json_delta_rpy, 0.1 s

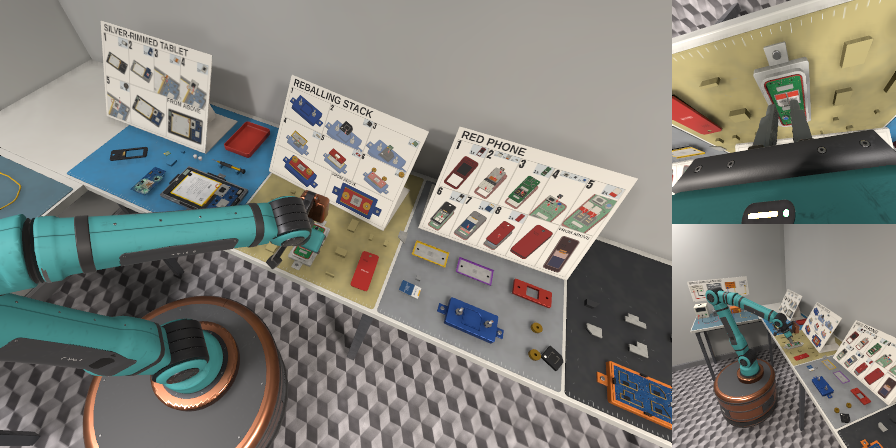R 449 -147 45, 37 7 -93, -20 98 0, 18. Camera 108 -433 780, 49 29 -82, 58 -81 6

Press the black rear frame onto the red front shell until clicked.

{"arm": {"position": {"x": -1.5, "y": 17.9, "z": 8.8}, "rotation": {"roll": -0.1, "pitch": 0.5, "yaw": 1.5}, "grip": 0.52}}
